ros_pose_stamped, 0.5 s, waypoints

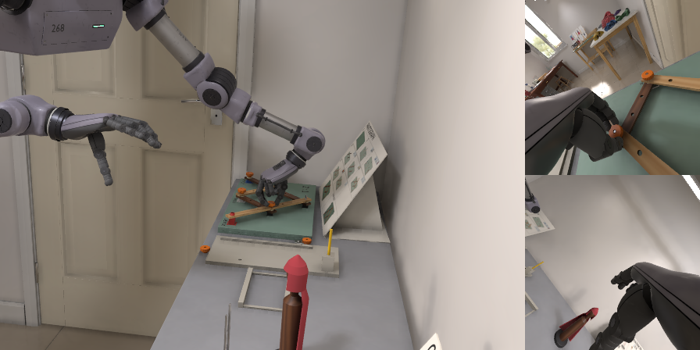R 351 -149 346, 70 8 -71, 60 48 64, 96, tips 15 -12 123, 26 105 124, 5 106 125, -16 106 122, -40 102 103. L 345 497 63, 0 -1 -100, 78 62 -1, 18, tips 15 -31 124, 22 -65 125, 5 -63 124, -12 -43 55, -28 -40 51. Base. Camera 1069 -998 690, -43 85 -31, 88 47 6
right_pose: {position: {x: 0.3508, y: -0.1493, z: 0.3458}, orientation: {x: 0.458, y: 0.803, z: 0.224, w: 0.310}}
right_gripper: {position: 0.0960}
right_thumb: {thumb_x: 0.0150, thumb_y: -0.0121, thumb_z: 0.1231}
right_index: {index_x: 0.0259, index_y: 0.1055, index_z: 0.1244}
right_middle: {middle_x: 0.0050, middle_y: 0.1064, middle_z: 0.1253}
right_ring: {ring_x: -0.0161, ring_y: 0.1062, ring_z: 0.1217}
right_little: {little_x: -0.0397, little_y: 0.1020, little_z: 0.1032}
left_pose: {position: {x: 0.3452, y: 0.4971, z: 0.0628}, orientation: {x: 0.435, y: 0.900, z: -0.004, w: 0.000}}
left_gripper: {position: 0.0183}
left_thumb: {thumb_x: 0.0151, thumb_y: -0.0309, thumb_z: 0.1237}
left_index: {index_x: 0.0221, index_y: -0.0649, index_z: 0.1251}
left_middle: {middle_x: 0.0050, middle_y: -0.0634, middle_z: 0.1244}
left_ring: {ring_x: -0.0118, ring_y: -0.0427, ring_z: 0.0555}
left_little: {little_x: -0.0277, little_y: -0.0399, little_z: 0.0508}
base: {forward: 0.0000, left: 0.0000, turn_left: 0.000}

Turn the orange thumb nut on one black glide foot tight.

right_pose: {position: {x: 0.3508, y: -0.1491, z: 0.3458}, orientation: {x: 0.457, y: 0.803, z: 0.225, w: 0.309}}
right_index: {index_x: 0.0259, index_y: 0.1054, index_z: 0.1244}
right_middle: {middle_x: 0.0050, middle_y: 0.1063, middle_z: 0.1253}
right_ring: {ring_x: -0.0161, ring_y: 0.1062, ring_z: 0.1218}
left_pose: {position: {x: 0.3452, y: 0.4970, z: 0.0627}, orientation: {x: 0.439, y: 0.899, z: -0.002, w: -0.003}}
left_gripper: {position: 0.0043}
left_thumb: {thumb_x: 0.0150, thumb_y: -0.0338, thumb_z: 0.1236}
left_index: {index_x: 0.0221, index_y: -0.0628, index_z: 0.1250}
left_middle: {middle_x: 0.0050, middle_y: -0.0624, middle_z: 0.1244}
left_ring: {ring_x: -0.0116, ring_y: -0.0423, ring_z: 0.0558}
left_little: {little_x: -0.0275, little_y: -0.0399, little_z: 0.0510}
base: {forward: 0.0001, left: -0.0001, turn_left: 0.000}
